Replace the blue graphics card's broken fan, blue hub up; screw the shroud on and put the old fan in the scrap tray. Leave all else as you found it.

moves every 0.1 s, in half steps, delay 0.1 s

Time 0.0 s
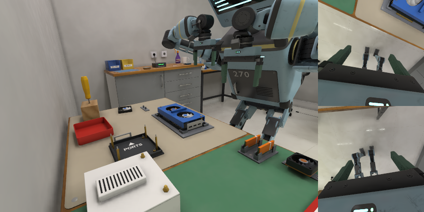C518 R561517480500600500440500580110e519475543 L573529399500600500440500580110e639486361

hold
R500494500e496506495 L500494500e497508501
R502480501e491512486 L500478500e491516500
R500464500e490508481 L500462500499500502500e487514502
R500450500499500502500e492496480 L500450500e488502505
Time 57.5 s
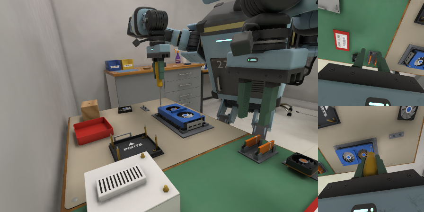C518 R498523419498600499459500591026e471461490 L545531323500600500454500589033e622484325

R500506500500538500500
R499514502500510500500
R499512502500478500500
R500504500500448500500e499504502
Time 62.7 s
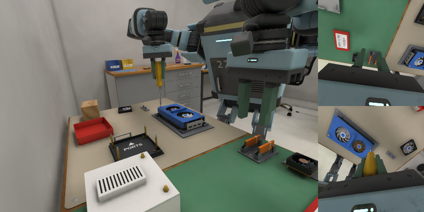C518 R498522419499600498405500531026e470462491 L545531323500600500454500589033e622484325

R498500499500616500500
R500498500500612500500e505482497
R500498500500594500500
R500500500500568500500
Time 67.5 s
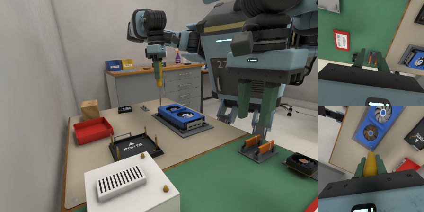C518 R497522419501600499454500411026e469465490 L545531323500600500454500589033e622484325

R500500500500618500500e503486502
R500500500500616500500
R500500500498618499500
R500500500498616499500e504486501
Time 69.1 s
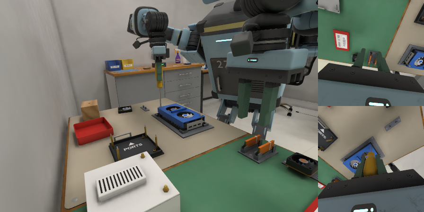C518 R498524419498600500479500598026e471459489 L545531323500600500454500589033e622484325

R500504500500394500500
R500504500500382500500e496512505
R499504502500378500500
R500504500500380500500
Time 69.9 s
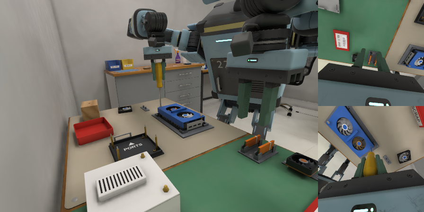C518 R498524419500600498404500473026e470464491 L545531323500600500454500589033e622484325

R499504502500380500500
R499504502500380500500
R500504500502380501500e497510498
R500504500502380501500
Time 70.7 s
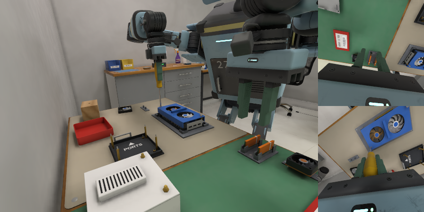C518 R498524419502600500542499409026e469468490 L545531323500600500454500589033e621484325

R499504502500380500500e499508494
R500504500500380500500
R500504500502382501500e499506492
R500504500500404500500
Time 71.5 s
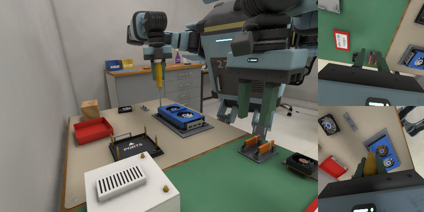C518 R497524419500600501599500517026e468471488 L545531323500600500454500589033e622484325

hold
hold
R500496500500506500500e498508499 Le500510497
R500490500500516500500
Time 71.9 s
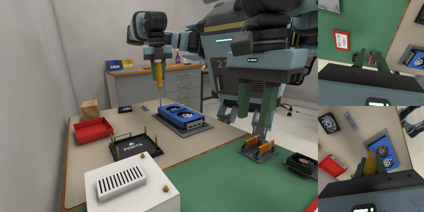C518 R497524419500600501599500517026e468471488 L545531323500600500454500589033e621485325

R500488500500532500500
R500490500500550500500
R500500500500574500500
R500502500500594500500e502490504
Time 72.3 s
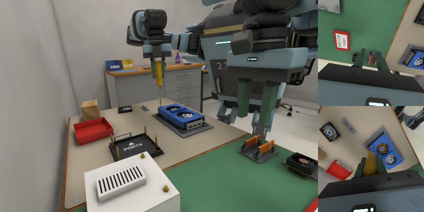C518 R497522419500600502599500487026e468471488 L545530323500600500454500589033e621485325

R500500500500604500500
R500500500500606500500
R500500500500606500500e502490504
R500500500500608500500
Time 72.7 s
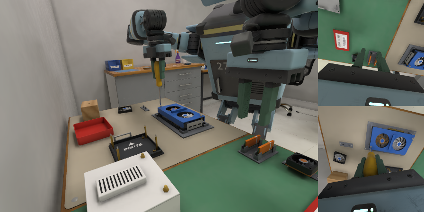C518 R497522419501600501571500429026e469470489 L545531323500600500454500589033e621486325

R502500501500606500500e502488507
R502500501500606500500
R500498500500606500500
R498498499500608500500e502490504
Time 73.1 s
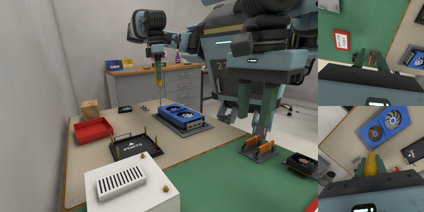C518 R498522419501600500490500400026e469468490 L545531323500600500454500589033e621485325

R500500500500608500500
R500500500500608500500e504484501
R500500500500608500500
R500498500500604500500
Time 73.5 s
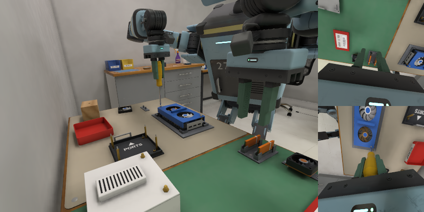C518 R497522419501600499422500438026e470465491 L545531323500600500454500589033e621485325

R500500500500584500500e503490500
R500502500500564500500
R500508500498534499500
R500514500500508500500
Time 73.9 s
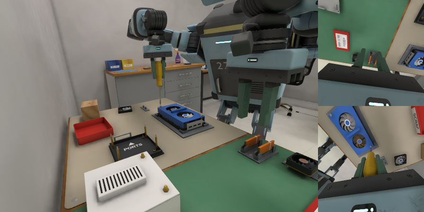C518 R497522419500600499401500486026e470463491 L545531323500600500454500589033e621485325

R500510500500478500500
R500504500500452500500
R500504500500422500500e499504502
R500504500500398500500
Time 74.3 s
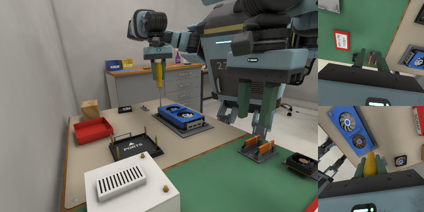C518 R498524419500600498406500467026e470465491 L545531323500600500454500589033e621485325

R500504500500388500500
R499504502500386500500e497512500
R499504502500384500500
R500504500500384500500
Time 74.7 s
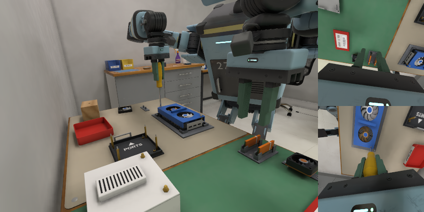C518 R498524419501600499449500414026e469467490 L545531323500600500454500589033e621485325

R500504500502384501500e498510493
R498504499500386500500
R497504500500386500500e499508494
R499504502500388500500
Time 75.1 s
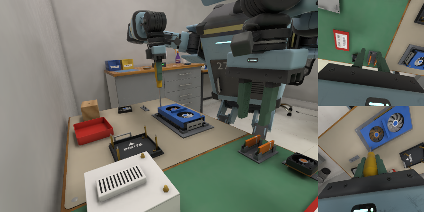C518 R497524419502600500538500408026e469469489 L545531323500600500454500589033e621485325

R500504500500406500500
R500504500500432500500e498506499
R500504500500462500500
R500504500500484500500
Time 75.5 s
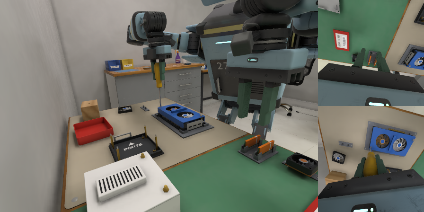C518 R497524419501600501584500445026e469470489 L545531323500600500454500589033e621485325

hold
hold
R499486502
R499464502500502500500
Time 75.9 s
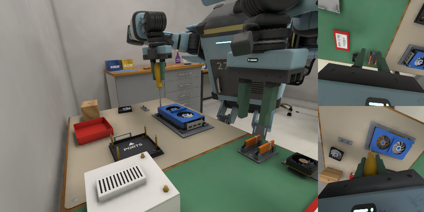C518 R497524419501600501585500448026e469470489 L545531323500600500454500589033e621486325

R490436503500510500500
R478424503500526500500e508466509
R447444506500560500500e507474523
R417474511500592500500e504492531
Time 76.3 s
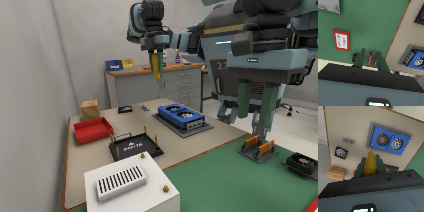C518 R494510419501600501577500436026e470465492 L545531323500600500454500589033e621485325

R399494514501608498500e500506536
R398498513500610500500e500506526
R400500513502610501500e501502521
R400500513502612501500e502500517
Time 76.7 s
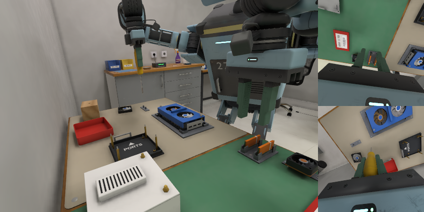C518 R473509422502600500508500400026e470466498 L545531323500600500454500589033e621485325

R399498512499612502500
R398500513499612502500
R400500513500610500500
R399500512500612500500e500494484
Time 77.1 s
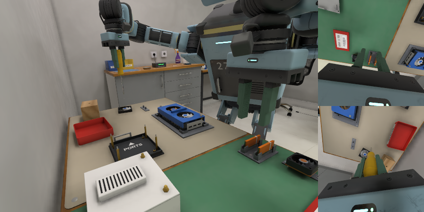C518 R451509425501600499432500426026e470467498 L545531323500600500454500589033e621485325

R399500512500612500500e500490477
R399498512500612500500e501492470
R402500511500610500500
R406500509502606501500
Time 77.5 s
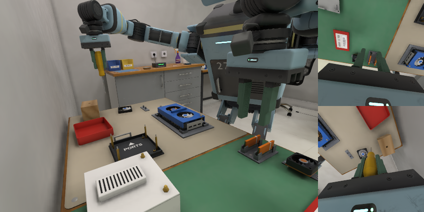C518 R429509428501600498400501501026e470465491 L545531323500600500454500589033e621486325

R417504508502592501500
R434510506500574500500
R463522501499542502500
R486532499499516502500
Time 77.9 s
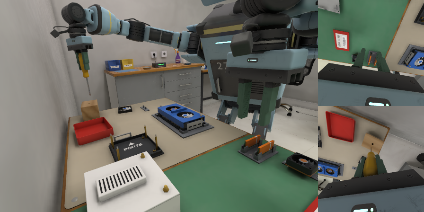C518 R413511431500600499419500559026e470467482 L545531323500600500454500589033e621485325

R498524499
hold
hold
hold
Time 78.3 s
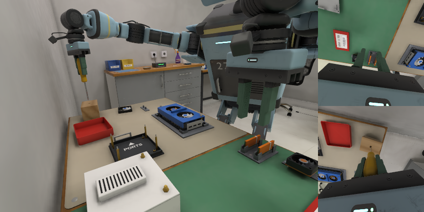C518 R412515431499600499421500562026e469469483 L545531323500600500454500589033e621485325

hold
R501508498e500496500
R503516500
R503524500
R500530500
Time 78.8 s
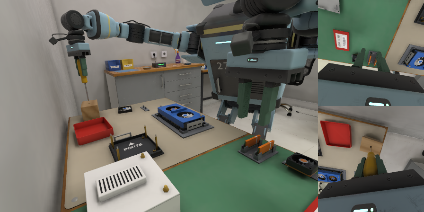C518 R413516430499600499421500562026e469468483 L545531323500600500454500589033e621485325

R500542500
R500556500
R500560500
R500552500
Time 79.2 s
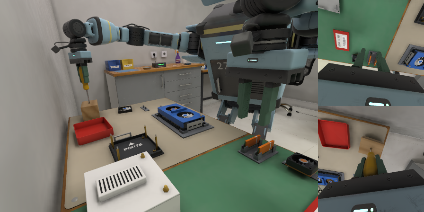C518 R413525430499600499421500561026e468473484 L545531323500600500454500589033e621485325

R500538500
R500526500
R500514500
hold
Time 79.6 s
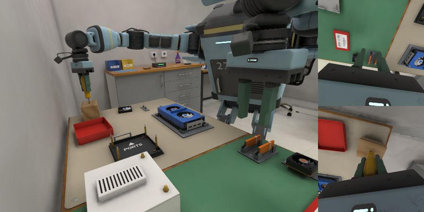C518 R413534430499600499421500561026e468477485 L545531323500600500454500589033e621485325

hold
R500502500501500498523
hold
R500502500500500500500
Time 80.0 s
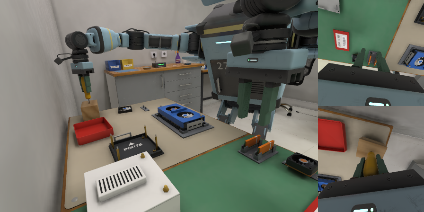C518 R413535430500600499421500561045e468477485 L545531323500600500454500589033e621485325

hold
hold
hold
R498482499e501486498
R500460500e504478498
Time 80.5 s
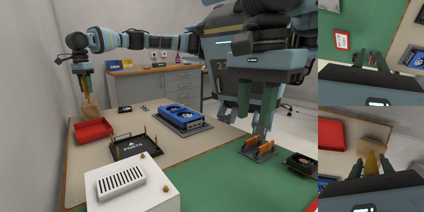C518 R413535430499600499421500561049e468477485 L545531323500600500454500589033e621485325

R500432500e505470494
R504416501500500500470e505464491
R511398499500502500500e509456495
R527400498e509456502
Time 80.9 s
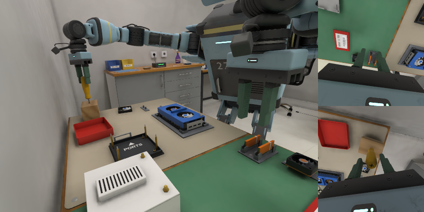C518 R413522430499600499421500561044e469471484 L545531323500600500454500589033e621485325

R556436494503508500500e508468529
R583478489503512500500
R598506489501514498500
R608520486501516498500
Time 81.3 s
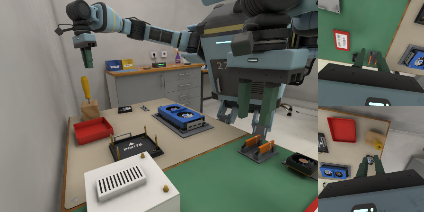C518 R426508428499600500425499567019e470464492 L545531323500600500454500589033e621485325

R611532486501518498500e500506536
R609544485501516498500e500508528
R606552485500516497500e499510520
R606556485500516497500e498510509
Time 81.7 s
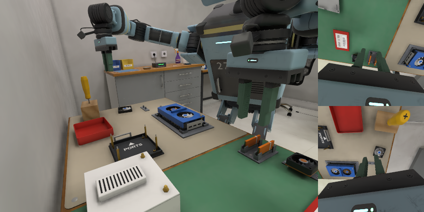C518 R450515425499600500434499575019e470466499 L545531323500600500454500589033e621485325

R605556484500516497500e497510500
R605556484501516498500e496510492
R605556484501516498500e497506482
R605556484498516499500e497504475
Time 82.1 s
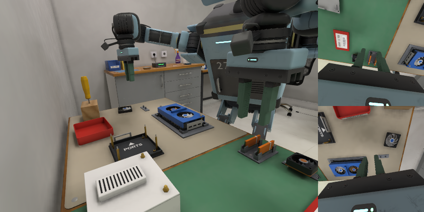C518 R472527422499600501443499582019e469467497 L545531323500600500454500589033e621486325

R602554484498514499500
R594554488500514500500
R571556490501510498500
R541562494500506497500
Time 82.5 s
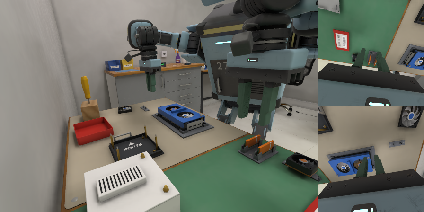C518 R491537419499600500451500587019e469468490 L545531323500600500454500589033e621485325

R515560497
R503546500
R498528499e499506494
R498512499
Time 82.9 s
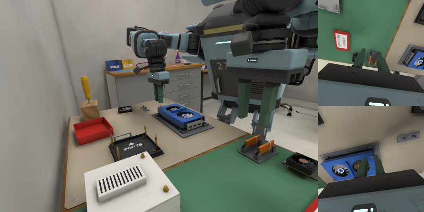C518 R497549418501600500453500589019e468473486 L545531323500600500454500589033e621485325

R498502499
hold
hold
R500504500
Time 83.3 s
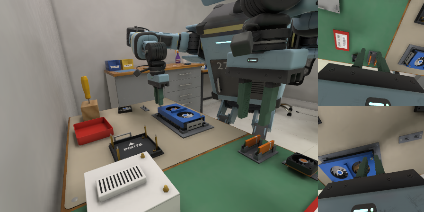C518 R496550418501600500453500588019e468473486 L545531323500600500454500589033e621485325

R502512501
R500518503
R500518503500500503500
R500512503
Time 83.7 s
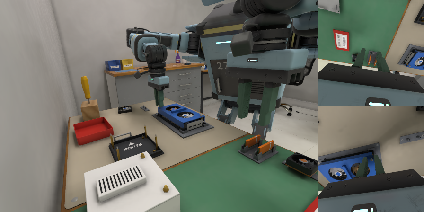C518 R497553418500600500453500588019e468475485 L545531323500600500454500589033e621485325

R502506501500500500500
hold
hold
R500500500500500500480
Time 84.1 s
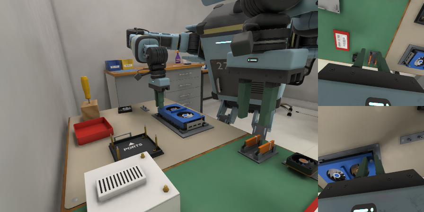C518 R497554419500600500453500588019e468475485 L545531323500600500454500589033e621485325

hold
hold
hold
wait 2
R500494500
